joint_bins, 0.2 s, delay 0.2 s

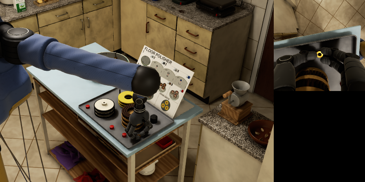R joints 85 86 -122 114 -55 -15 -33, 441 -616 12, 0 0 -100, -83 56 1, 8, tips 0 -18 158, 15 13 160, -15 14 161. Torso joints 897. Base. Camera -885 -1337 1393, 71 40 -58, 49 -87 1

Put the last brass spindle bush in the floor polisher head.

132 133 135 133 117 130 130 0 128 128 128 128 128 128 128 128 128 128 128 128 128
